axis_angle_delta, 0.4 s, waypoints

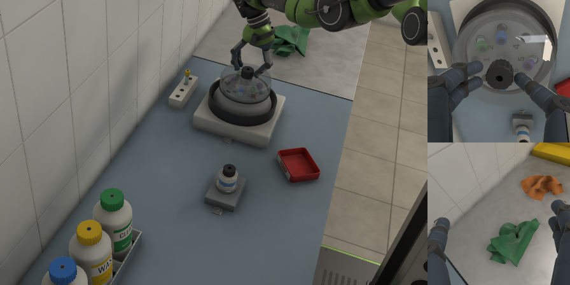R 453 -606 359, 60 -59 -54, -72 -69 -4, 126, tips 0 -75 146, 12 74 147, -12 74 147. L 522 -143 182, 11 -1 -99, -98 15 -12, 40, tips 0 29 145, 12 -28 147, -12 -29 147. Base. Camera 295 1102 973, 18 -74 -65, -94 -32 11

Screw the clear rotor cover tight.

right position: 0.0 0.0 0.0
left position: -0.1 0.0 0.0; rotation: -0.01 0.00 1.00 59.4; gripper: 4.0; thumb: 0.0 0.0 0.0; index: 0.0 0.0 0.0; middle: 0.0 0.0 0.0
base: 0.0 0.0 0.0
